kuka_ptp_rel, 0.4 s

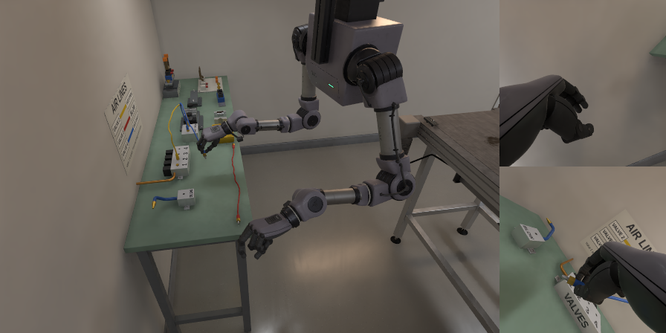R joints -8 -6 106 -7 -34 -17, 513 -258 129, 47 -20 -86, 88 21 43, 8, tips 14 33 124, 21 56 125, 5 56 125, -12 43 55, -28 40 51. L joints -13 24 110 -11 -30 17, 504 409 202, 53 28 -80, -85 12 -52, 30, tips 15 -24 124, 22 -70 126, 5 -70 125, -11 -40 66, -27 -38 59. Torso joints 621. Base. Camera 647 912 904, -23 -76 -60, -95 31 -4

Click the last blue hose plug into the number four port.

R: PTP_REL {A1 -0.84, A2 4.39, A3 -4.51, A4 -9.56, A5 11.63, A6 -0.87}
R: GRIP(0.0)
R: SET_thumb({thumb_x -0.3, thumb_y -6.1, thumb_z 2.1})
R: SET_index({index_x 0.0, index_y 1.8, index_z 0.1})
R: SET_middle({middle_x 0.0, middle_y 1.0, middle_z 0.0})
L: GRIP(30.3)
